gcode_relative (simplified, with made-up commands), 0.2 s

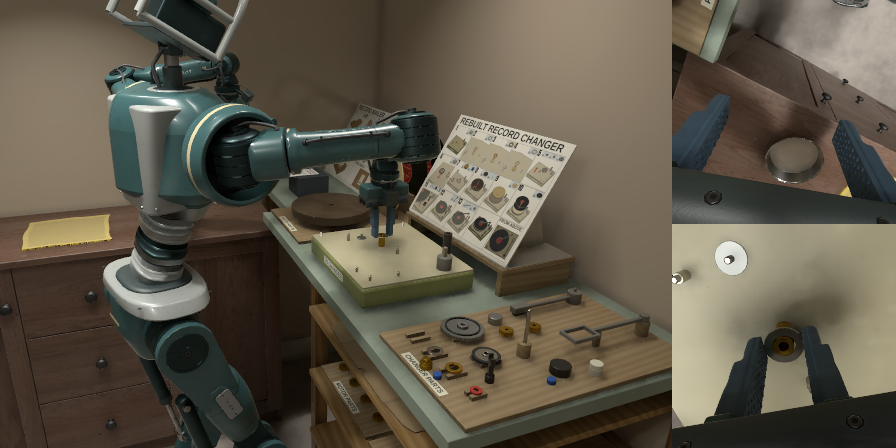R 467 -148 94, 0 0 -100, 97 -25 0, 28. L 308 330 252, 0 0 -100, -100 1 0, 80. Base. Camera -397 -1093 583, 57 75 -35, 80 -60 1

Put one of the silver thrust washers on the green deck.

T1 G91 G1 X0.0 Y0.0 Z-2.6 A0.0 B0.0 C0.0 S0.3
